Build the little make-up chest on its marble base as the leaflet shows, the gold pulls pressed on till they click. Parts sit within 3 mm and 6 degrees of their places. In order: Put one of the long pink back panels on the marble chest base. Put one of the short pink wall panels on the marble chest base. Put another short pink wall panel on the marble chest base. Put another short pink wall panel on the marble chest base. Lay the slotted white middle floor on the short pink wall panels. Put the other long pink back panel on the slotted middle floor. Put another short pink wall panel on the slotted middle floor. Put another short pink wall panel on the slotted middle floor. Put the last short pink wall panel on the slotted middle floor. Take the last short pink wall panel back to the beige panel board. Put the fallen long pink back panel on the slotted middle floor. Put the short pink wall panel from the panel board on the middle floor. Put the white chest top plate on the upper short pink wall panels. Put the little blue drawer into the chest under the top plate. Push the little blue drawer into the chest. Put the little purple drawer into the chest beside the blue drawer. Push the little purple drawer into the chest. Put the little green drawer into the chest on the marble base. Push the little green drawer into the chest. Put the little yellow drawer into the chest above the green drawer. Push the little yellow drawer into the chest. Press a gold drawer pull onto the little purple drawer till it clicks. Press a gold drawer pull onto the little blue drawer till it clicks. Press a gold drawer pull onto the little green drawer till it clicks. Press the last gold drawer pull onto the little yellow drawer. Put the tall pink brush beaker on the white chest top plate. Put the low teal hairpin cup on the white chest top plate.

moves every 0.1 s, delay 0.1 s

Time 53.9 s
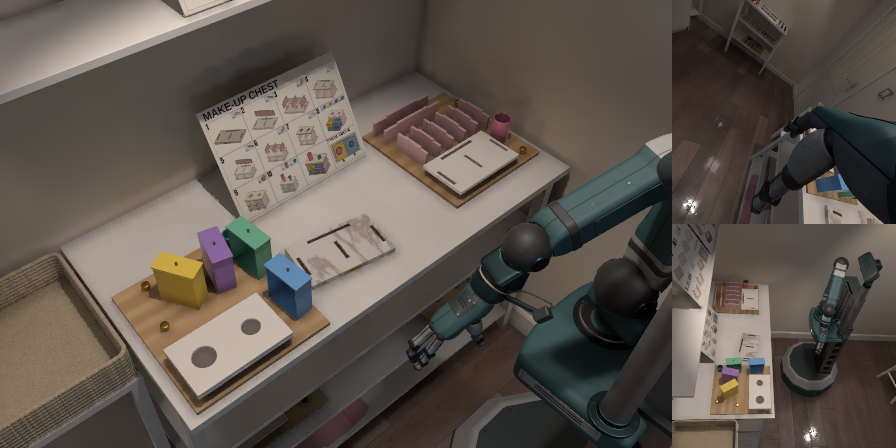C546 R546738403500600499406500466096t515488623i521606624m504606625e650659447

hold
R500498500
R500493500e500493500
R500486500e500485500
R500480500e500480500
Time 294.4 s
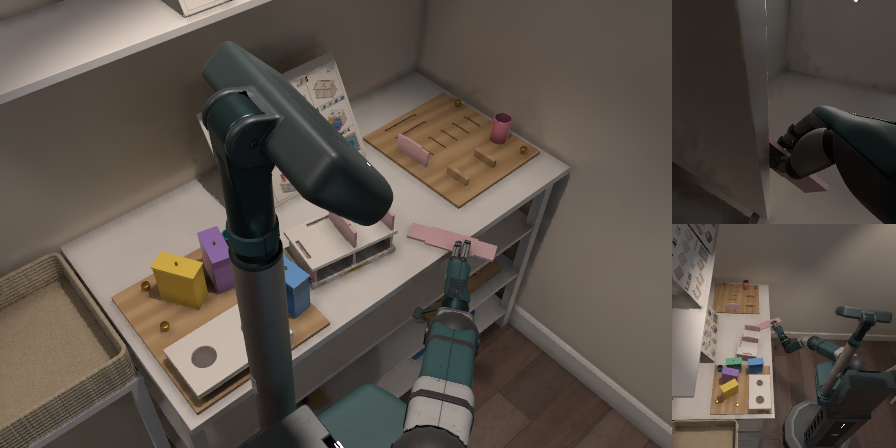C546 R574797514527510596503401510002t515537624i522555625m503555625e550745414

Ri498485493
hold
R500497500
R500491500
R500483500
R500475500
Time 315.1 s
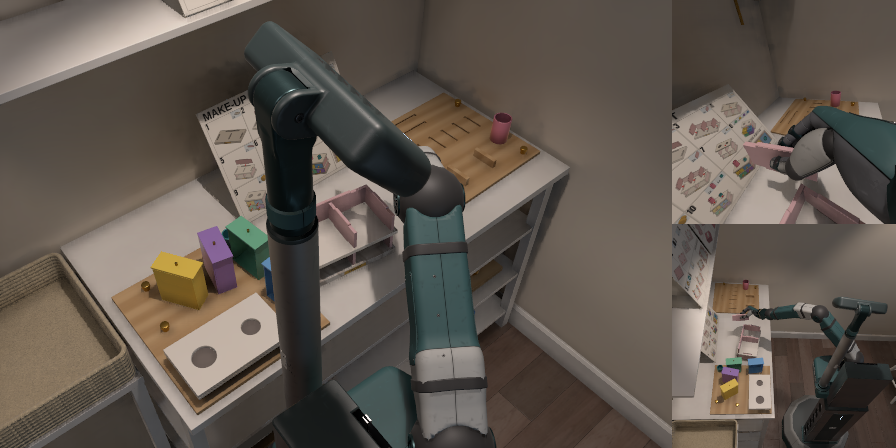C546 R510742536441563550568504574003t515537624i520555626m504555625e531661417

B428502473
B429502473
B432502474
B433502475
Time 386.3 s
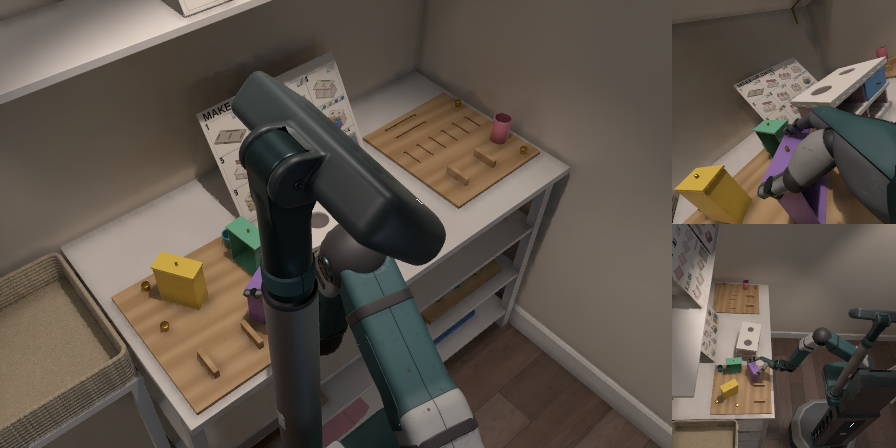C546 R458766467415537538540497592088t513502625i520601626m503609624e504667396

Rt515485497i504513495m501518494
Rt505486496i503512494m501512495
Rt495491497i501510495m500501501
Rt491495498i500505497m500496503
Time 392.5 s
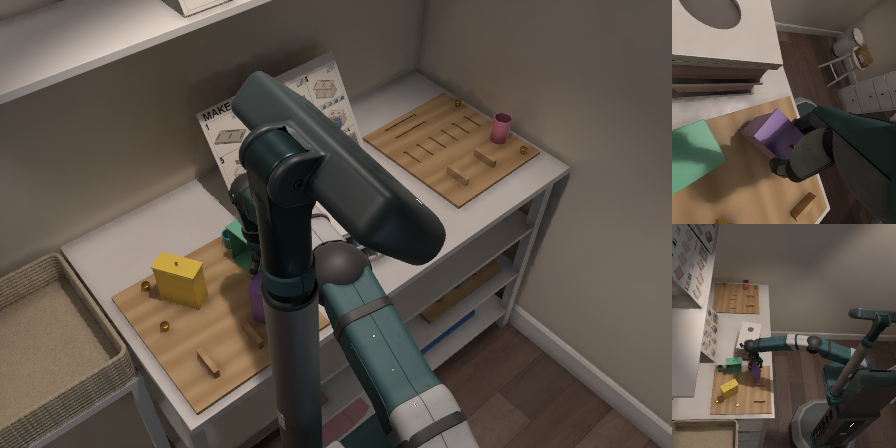C546 R458771469454589505580543459013t516537622i523566624m504565622e498684401

Rt505528485i499484493m500486491
Rt504528484i499485493m500486491
Ri498485492m501487491
Rt503529484i498486492m502487491
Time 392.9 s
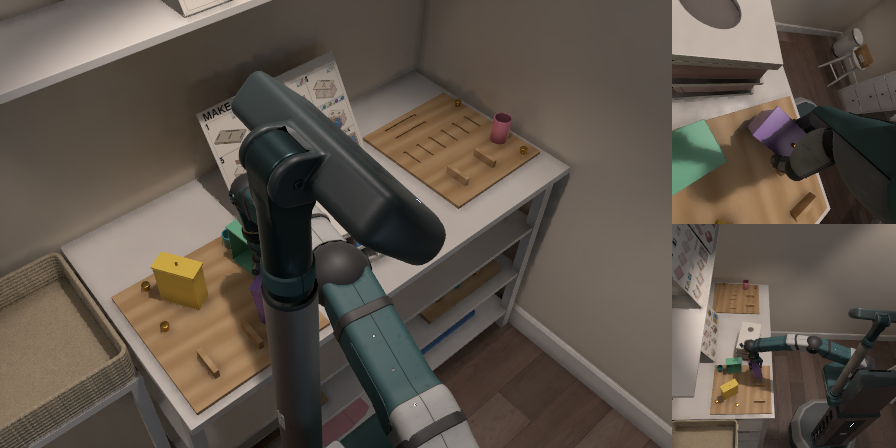C546 R458771469454589505580543459002t517540622i523557619m503557616e498684401

Rm500489492
R500498500
R500493500500500500500
R500487500
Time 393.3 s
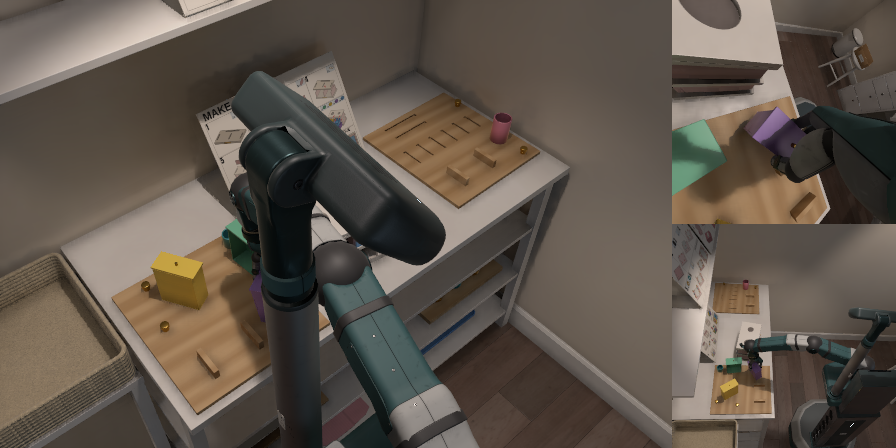C546 R458771469454589505580543459000t516539622i523553616m504553612e498683401

R500478499
R500469499
R501465498502497502500
R501466497504493504500
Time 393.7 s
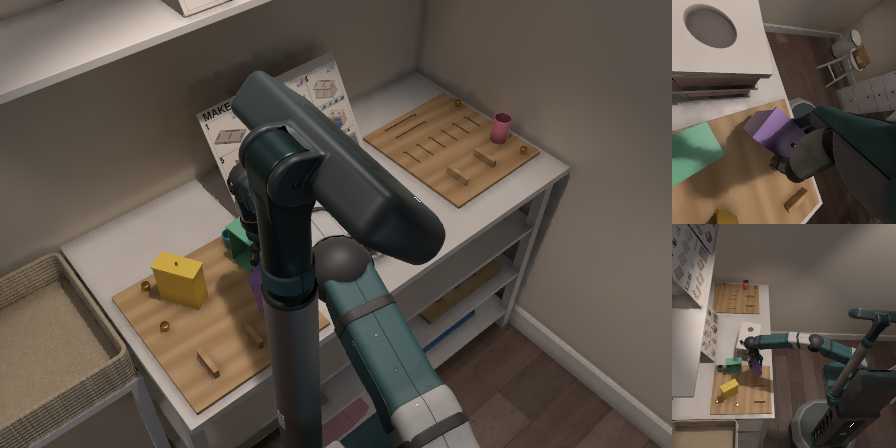C546 R458762469454589505580543459000t516539622i523553616m504553612e499679399

R502467495507488507500
R502469493510483508500
R503470492512480509500
R503473492514479508500
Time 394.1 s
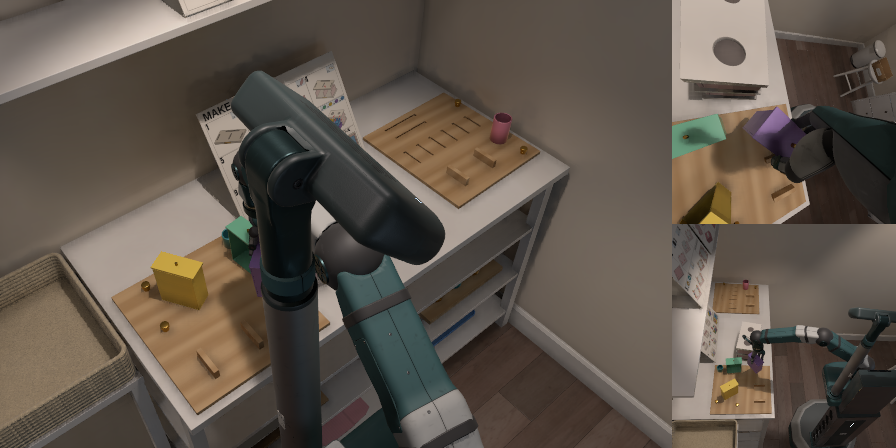C546 R458747467445583505581555478000t516539622i523553616m504553612e504662392

R503478491516478508500
R503483491517477506500
R503485491517477505500
R503485492518478503500
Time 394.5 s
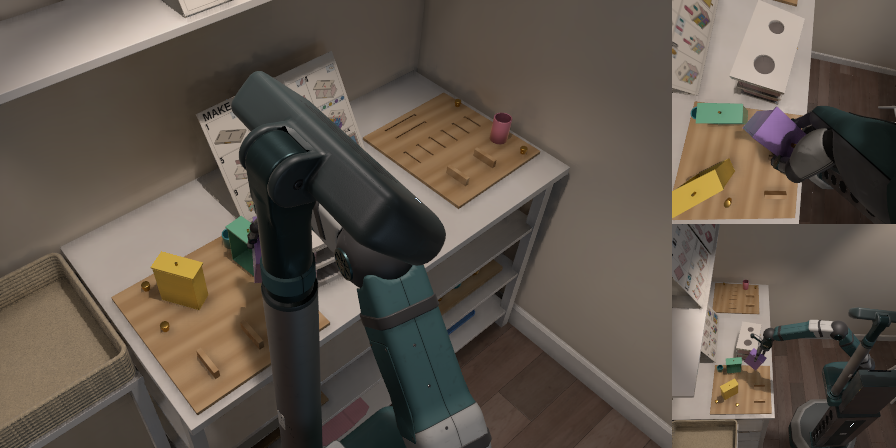C546 R459737463434575503574564520000t516539622i523553616m504553612e511646380

R503485491519478502500
R503486491520479501500
R503487492520480500500
R502487492518482498500
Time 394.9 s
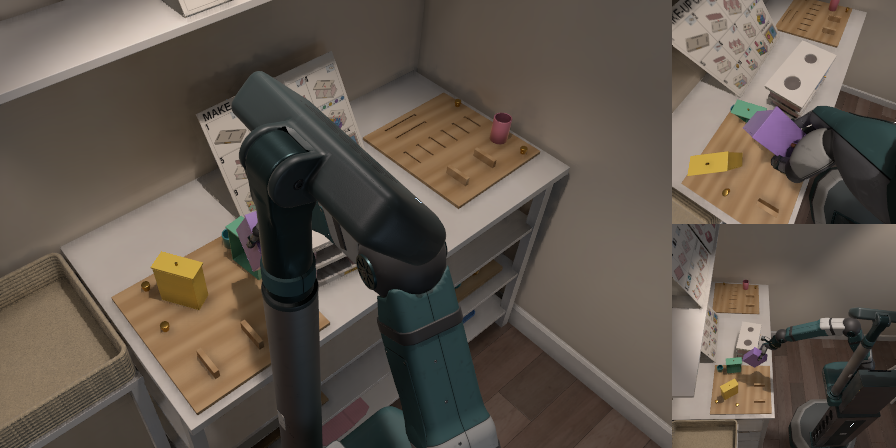C546 R460731459431572502558554561000t516539622i523553616m504553612e517637369

R501489493515486498500
R501492494513489498500
R501495496509493499500
R500496498505496499500
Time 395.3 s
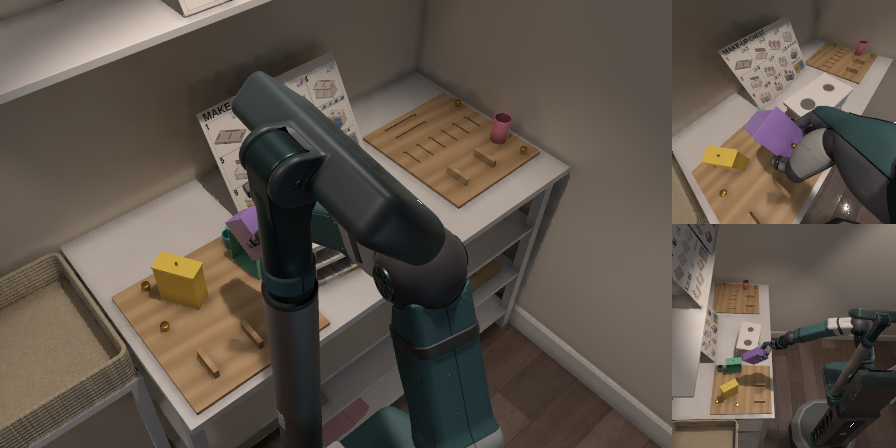C546 R460726456433574504543535583000t516539622i523553616m504553612e521633362

hold
hold
hold
B501500496
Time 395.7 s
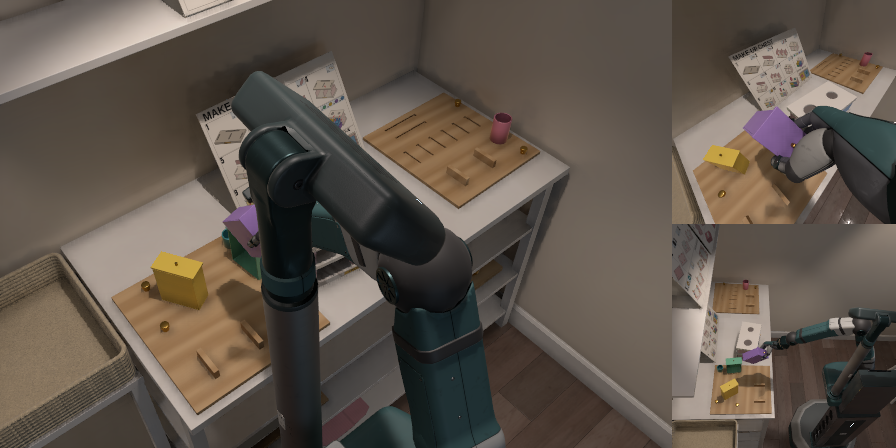C546 R460726456433574504540531586000t516539622i523553616m504553612e521632361

B506500486
B512500471
R503500501 B518499456
B522499444
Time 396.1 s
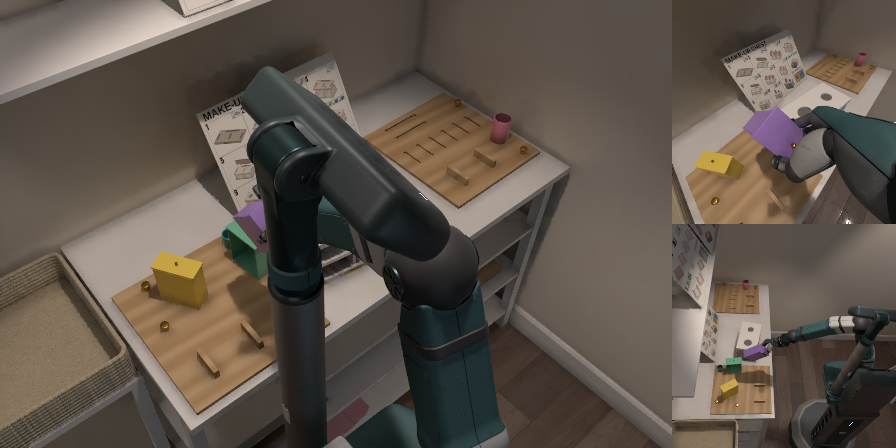C546 R467726460433574507543531585000t516539622i523553616m504553612e525632363

R501499500 B526498436
R501499500 B528498429
B529498428
B529498430
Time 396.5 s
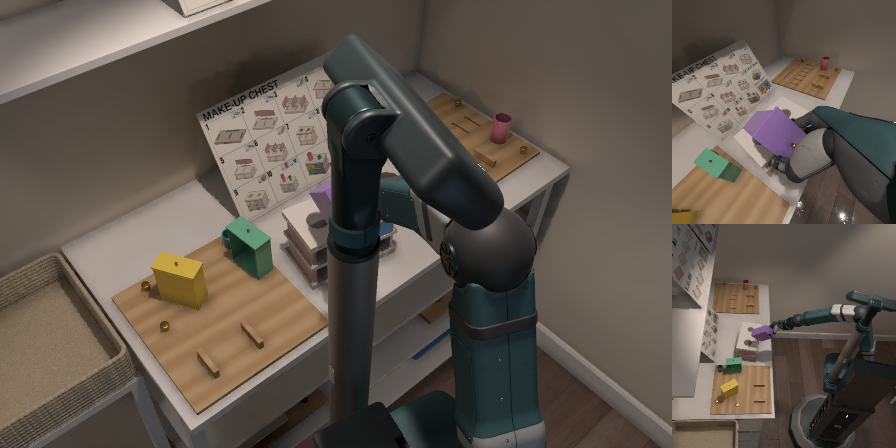C546 R504726475436574519558531575000t516539622i523553616m504553612e542632369

R500499499501500500500 B527498434
B523498442
R499499499 B519499453
B514499467
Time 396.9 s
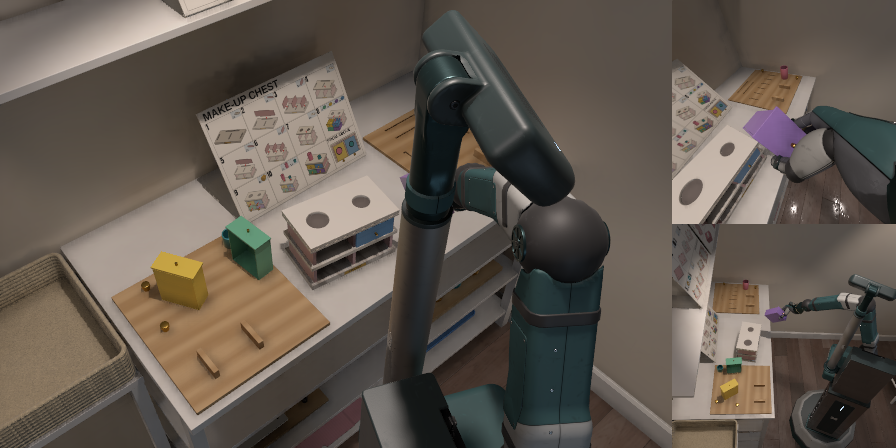C546 R546726483441574532572531562000t516539622i523553616m504553612e561632371

B508499482
R498500500 B505499499
B511500517
B522500536
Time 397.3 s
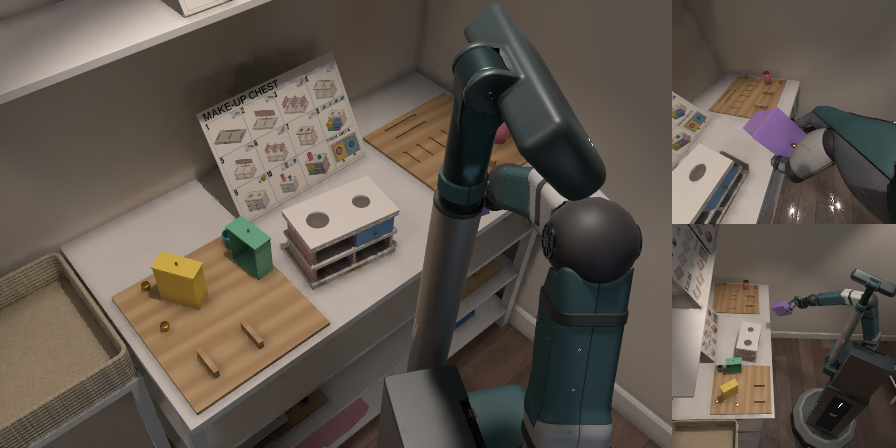C546 R559726484443574536576531557000t516539622i523553616m504553612e568632372

R502500500500500500500 B532501550
B538502559
R499499500 B539502562
B535501555
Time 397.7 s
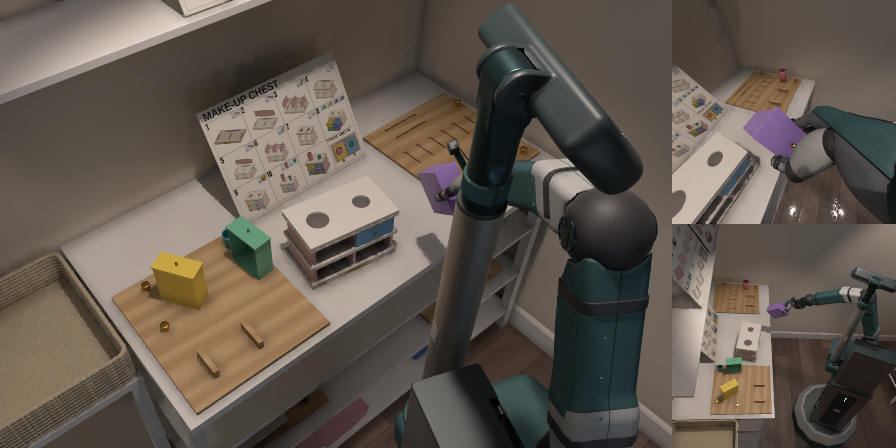C546 R550726486438574528567531568000t516539622i523553616m504553612e575632377

B528501542
B518500527
hold
R500499499
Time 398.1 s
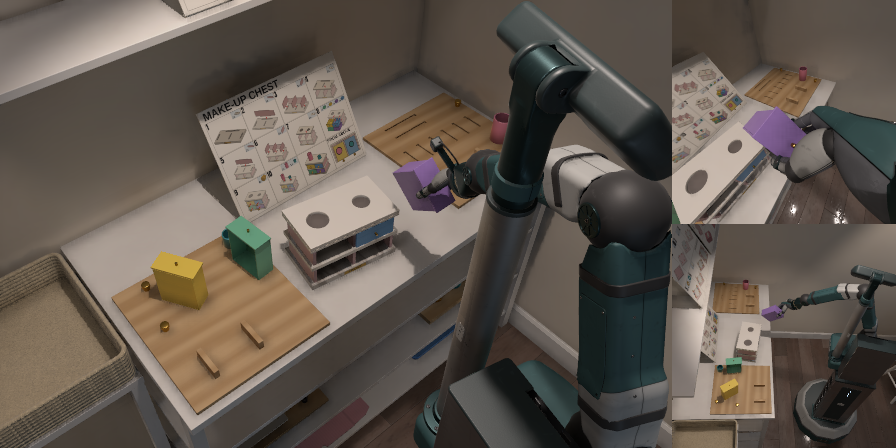C546 R542726488435574519557531576000t516539622i523553616m504553612e580632382

hold
hold
hold
R500500500
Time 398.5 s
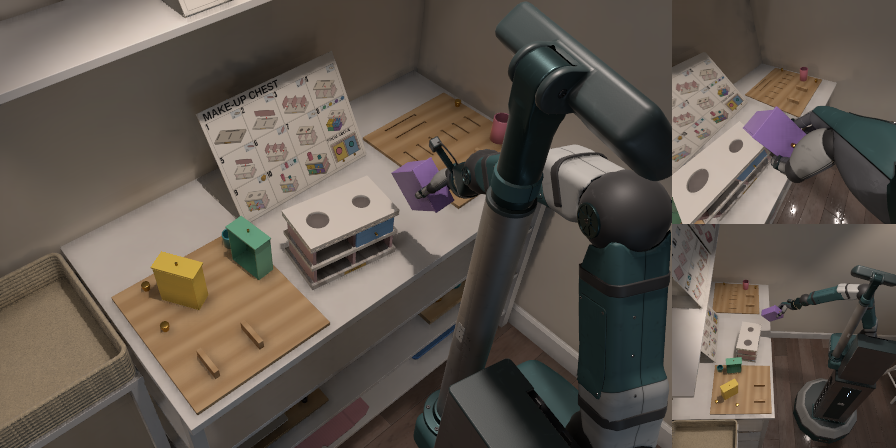C546 R542725488435574519558531576000t516539622i523553616m504553612e581632382

hold
hold
hold
hold
R500503499502498499500
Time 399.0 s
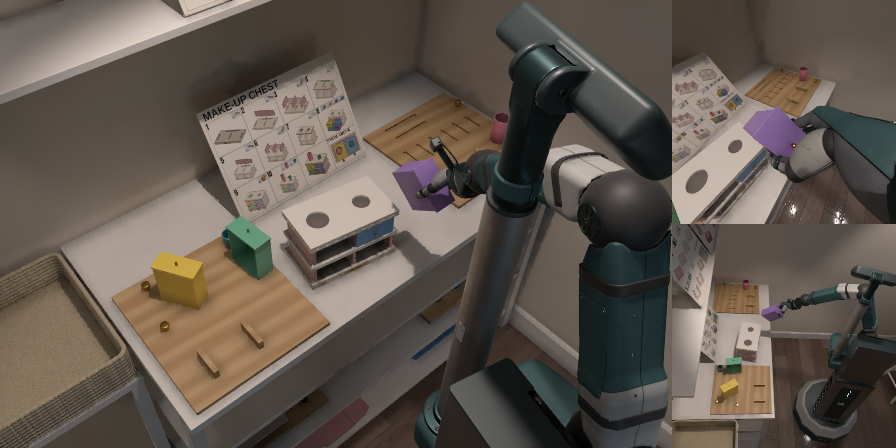C546 R542726488436574519558531576000t516539622i523553616m504553612e581632383

R500507497505496498500
R499514495509492496500
R499520493514489493500
R499526491517487491500
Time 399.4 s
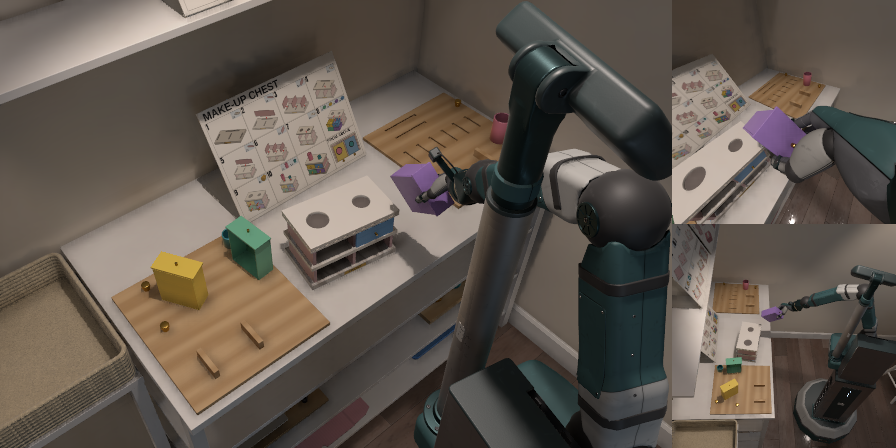C546 R542729487437575521553522582000t516539622i523553616m504553612e580632383

R498529490519486490500
R497531490520487489500
R497532490520488489500
R498534490520489488500
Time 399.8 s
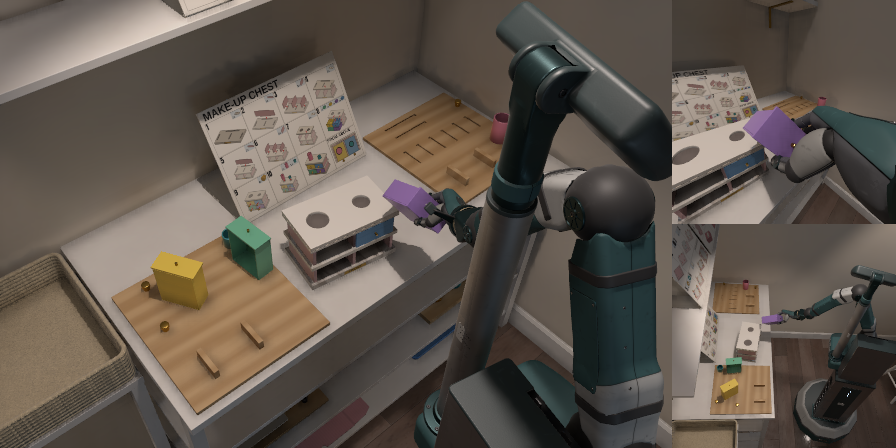C546 R541742484444577530536491593000t516539622i523553616m504553612e578636389

R498535490520490488500
R497537490520491488500
R497538490520492488500
R498539490520493488500
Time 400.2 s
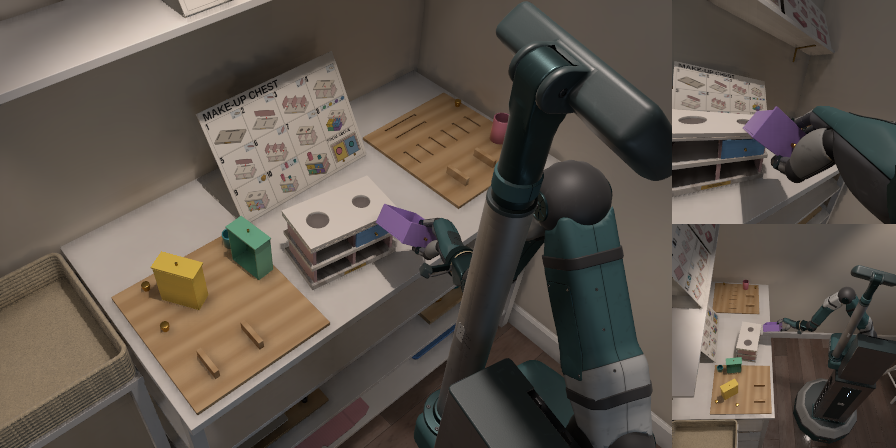C546 R541757480453576545516458589000t516539622i523553616m504553612e573648404

R497540490520494488500
R497541490519495489500
R498541491518496489500
R498537493517497490500
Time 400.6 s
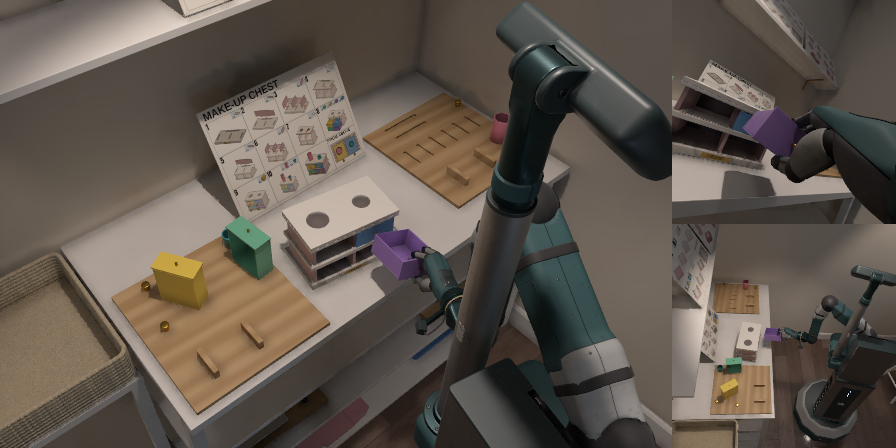C546 R540775476462568562498432573000t516539622i523553616m504553612e566671420

R497532496514498492500
R493525503510499494500
R490518511506499496500
R491511512503499498500
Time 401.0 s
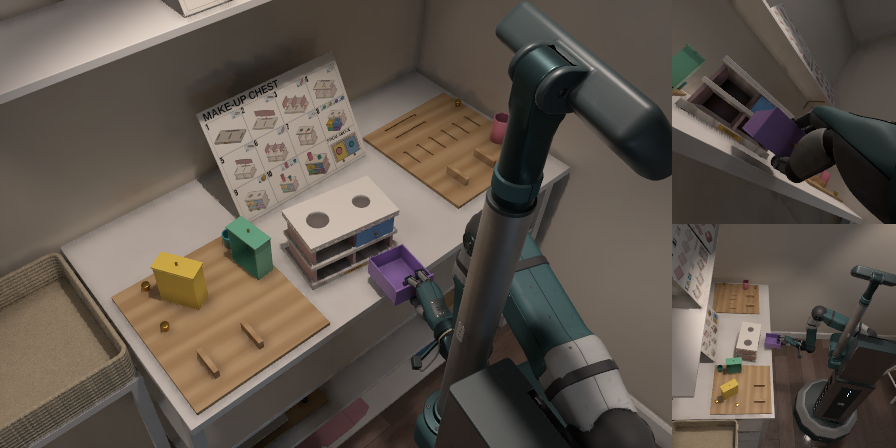C546 R539789476468558575486419557000t516538622i523553616m504553612e561693427

R494505509
R497501504
R499500501
hold
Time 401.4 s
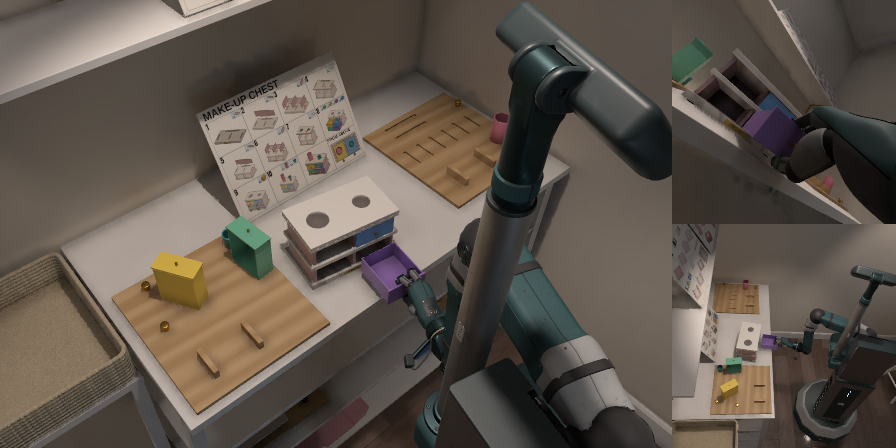C546 R536792480468557576484418555000t516538622i523553616m504553612e560697427

hold
R499499504500500501500
R497498508501500501500
R496499509
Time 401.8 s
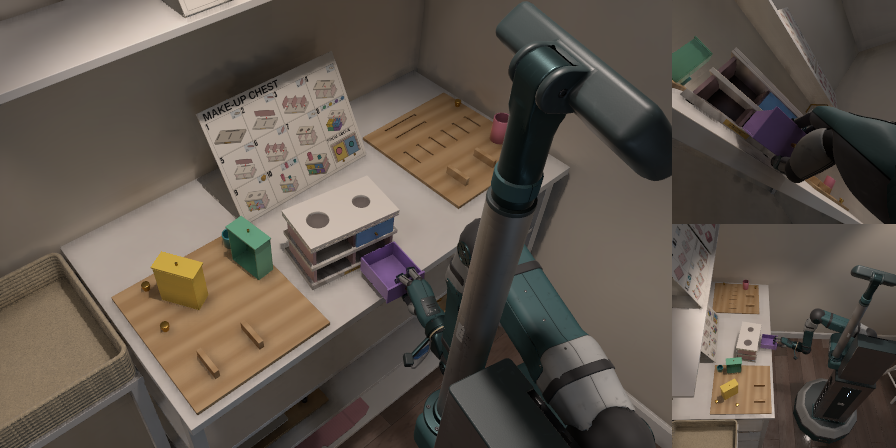C546 R536792481468557576485418555000t516538622i523553616m504553612e560697427

R496499508
R496499507
R496499507
R497500506
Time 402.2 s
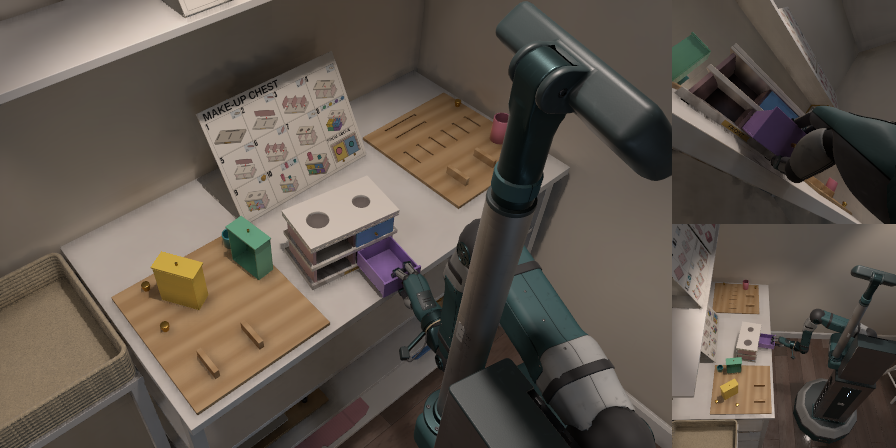C546 R534792485467556576484417554000t516538622i523553616m504553612e560698427

R497500505
R498500503
hold
R500499500
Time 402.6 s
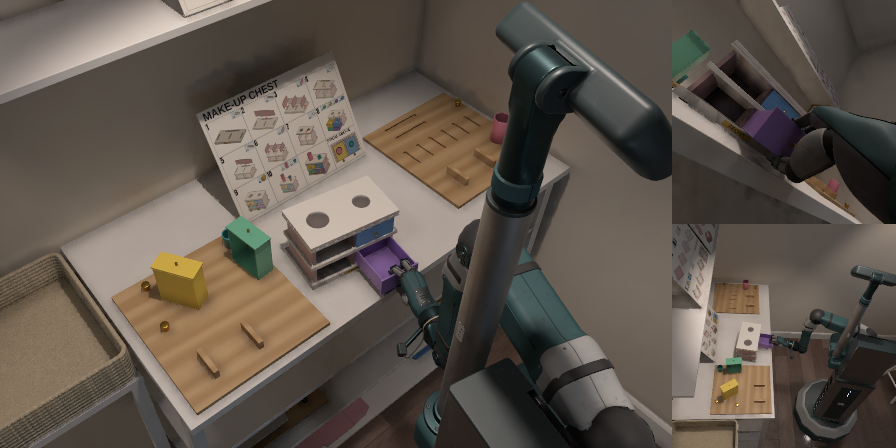C546 R533792487467556576484417554000t516539622i523553616m504553612e560698427

hold
R500499500500500500500
R497500505
R493500512
R490500516500499500500
R489500518
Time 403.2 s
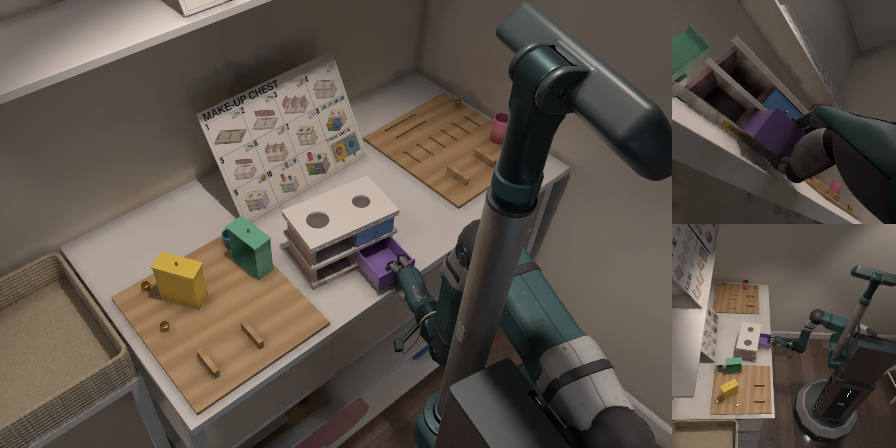C546 R531792490467556576484417554000t516538622i523553616m504553611e560698427

R490500515
R492500511
R496499506
hold
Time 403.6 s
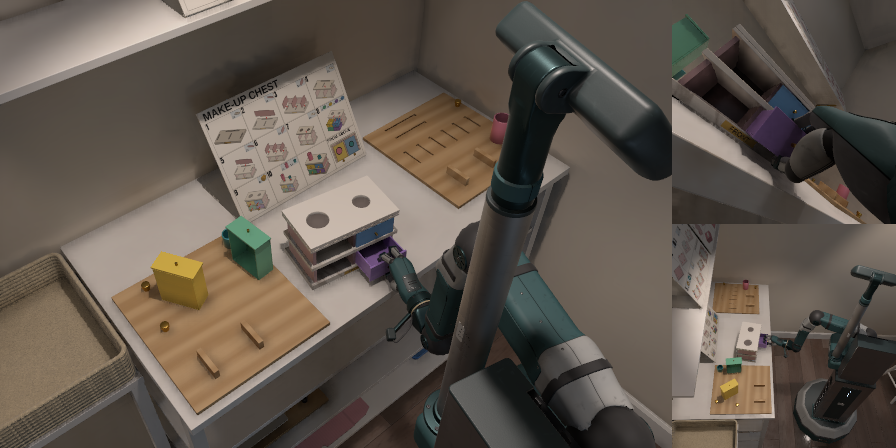C546 R527792497466556576484417554000t516538622i523553616m504553611e559700427

hold
R500500499500500501500
hold
hold
Rt502510496i502507504m499509507
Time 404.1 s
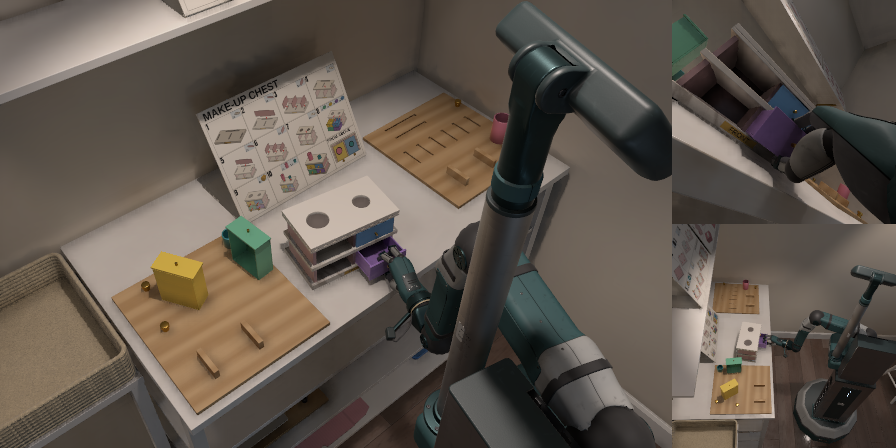C546 R527792497466556575484417554000t516538622i523553616m504553611e559700427

Rt500494500i501509501m499511504
Rt500492500i501512502m499511504
Rt500487502i498517504m500515506
Rt500488503i497517504m500515506
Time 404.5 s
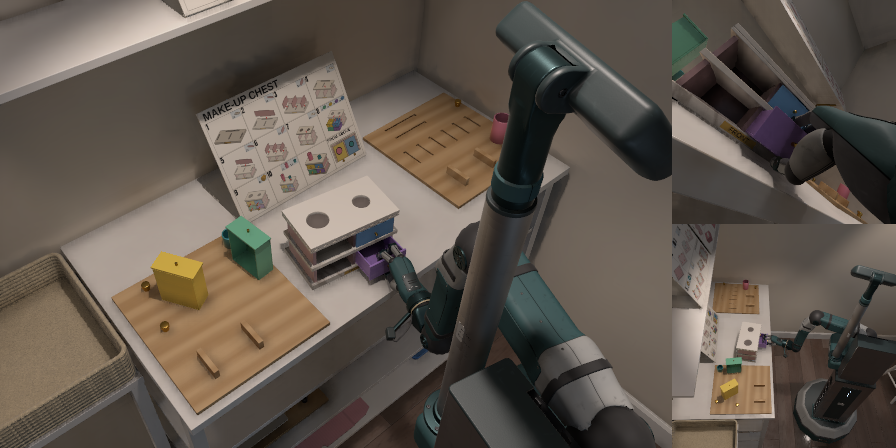C546 R527792497466556576484417554013t516535622i525562618m503563616e559700427

Rt500495503i498517503m500516505
Rt500500502i501517501m500515502
Rt500504502i502514501m500514501
Rt499506500i502509500m500512499
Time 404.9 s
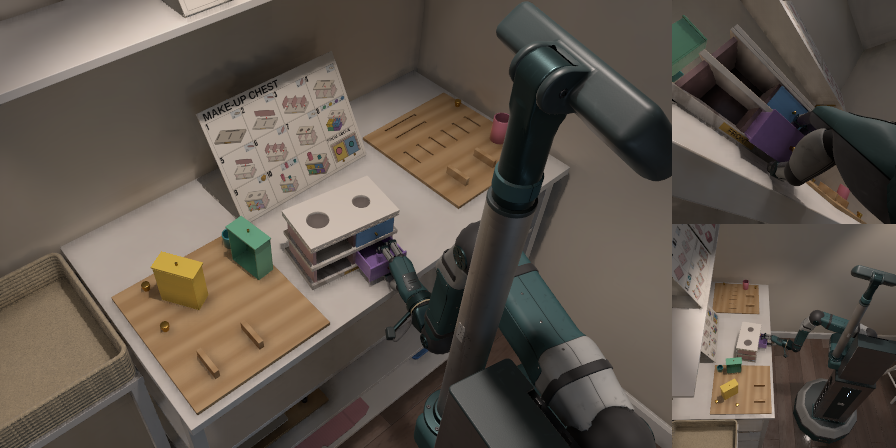C546 R527792497466556576484417554038t515529624i523584623m503581622e559699427

Rt499508499m500507499
Rt499507497
Rt499500498
Rt499491500
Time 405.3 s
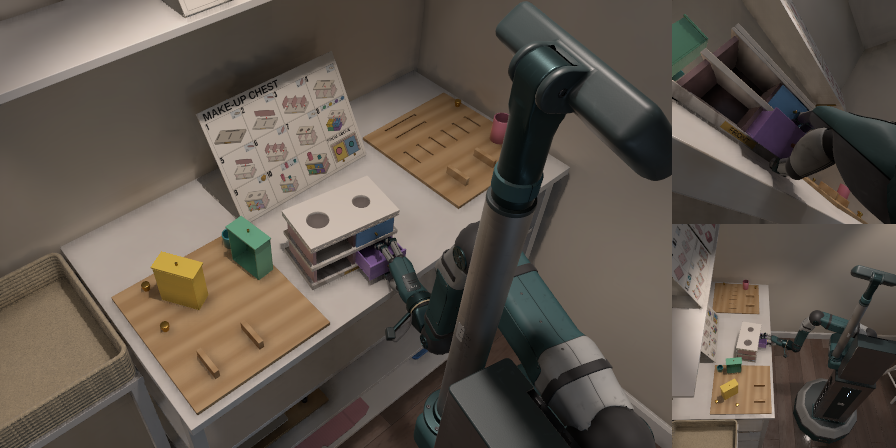C546 R527792497466556576484417554041t515537624i525593623m503593622e559700427

Rt500487500
R502498496t502490499
R506496489t503499500i499500501m500500501
R511493483500501500500t503507499
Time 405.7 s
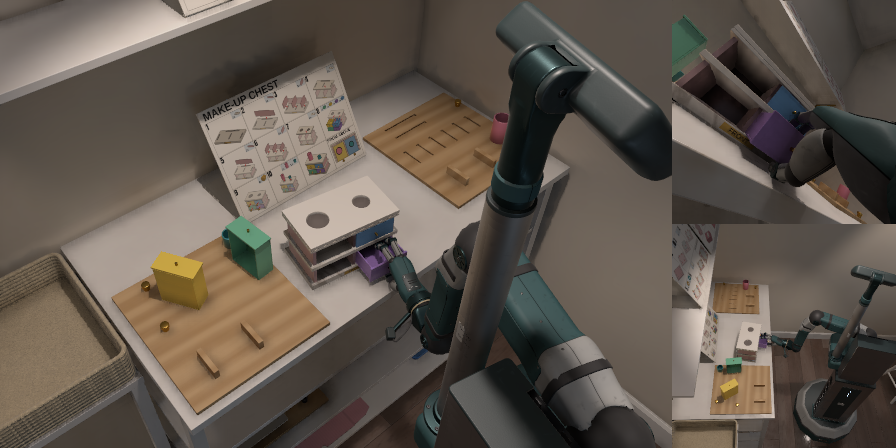C546 R527792496466556576484417554049t515529622i525593623m503593622e559699427

R514490478t502511498
R515488476500501500500
R515489476i499499501m501499501
R512493481498501499500t499502499i498499501m501499502
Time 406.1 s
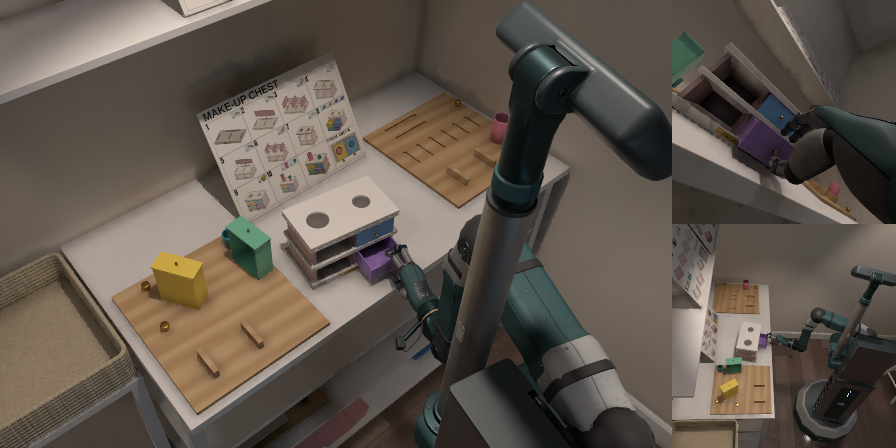C546 R533788487467556576485417554041t518536621i524593624m503593623e560694427

R509498488494501496500i498499501
R507502492492501495500
R506504494491500494500i499500501m500500501
R505506495490500493500
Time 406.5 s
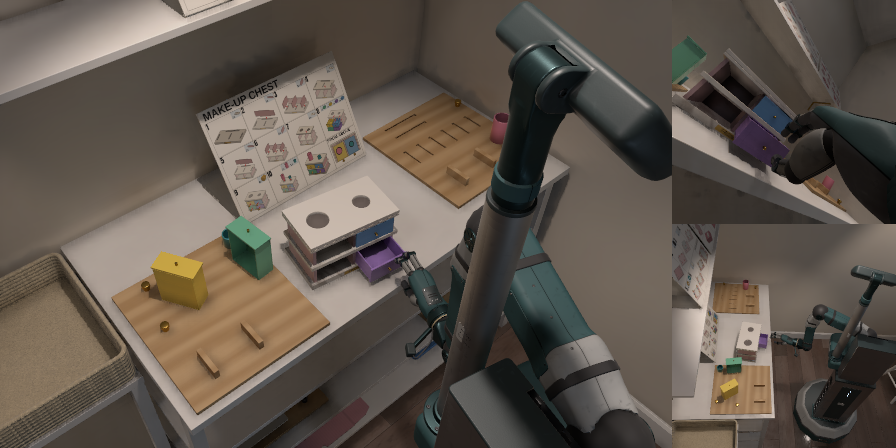C546 R537787480471563572482422560039t517538620i522592625m504592625e562687426

R505506495490500494500
R504504496491500495500
R503503497493500496500
R502502498496500497500
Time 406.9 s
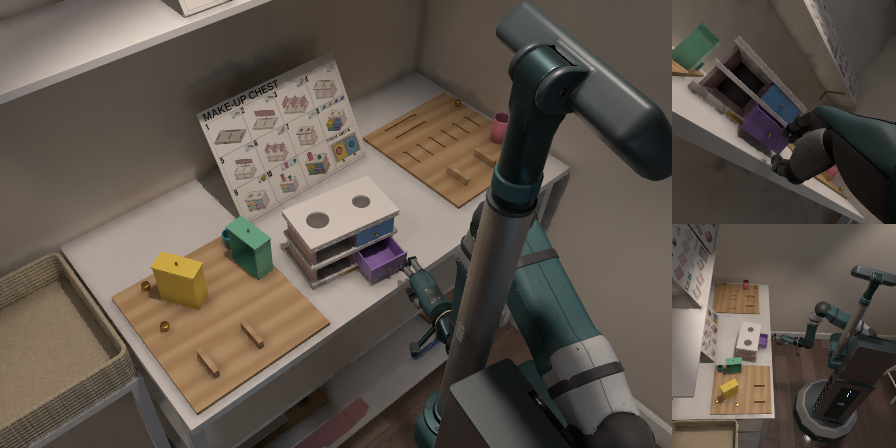C546 R539790478477575562475434571039t517539620i521592626m504592625e563681424

hold
hold
R498501504
R495502508
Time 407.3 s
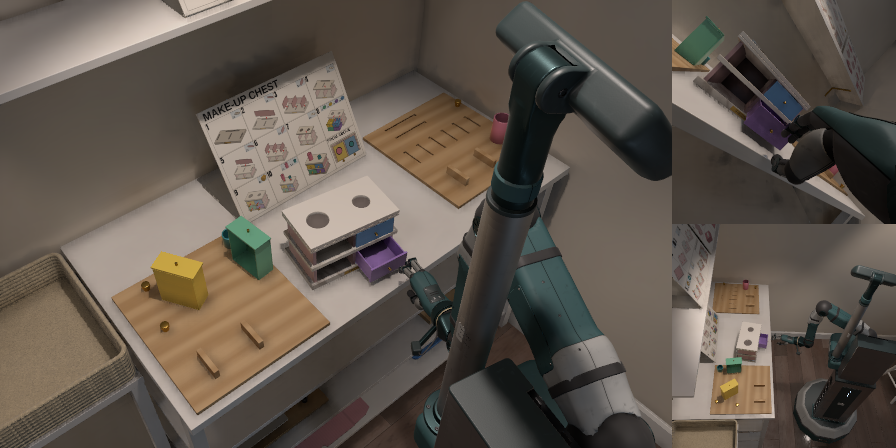C546 R540790477479578559474437573039t517539620i521592626m504592625e563679423

R493501511
R493500512500500500500
R493499513
R493498512500500500500
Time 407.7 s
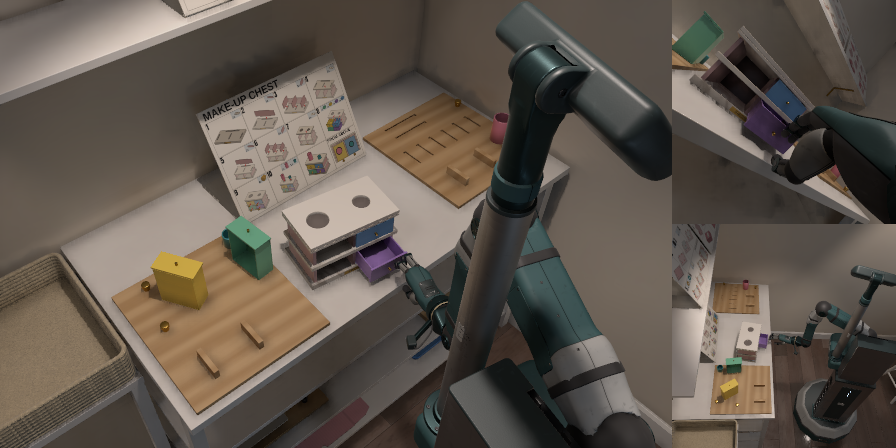C546 R537791482479578559473437573039t517539620i521592626m504592625e563680424

R492498513500499500500
R491499514
R491500516
R491500516
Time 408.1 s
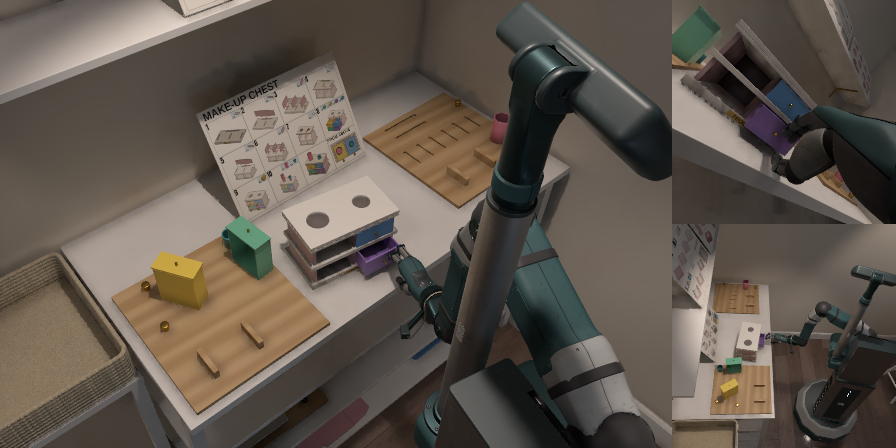C546 R534790488478578559473437573039t517539620i521592626m504592625e562680423

R492500514
R493500511500500500500
R495501508
R496500506500500500500
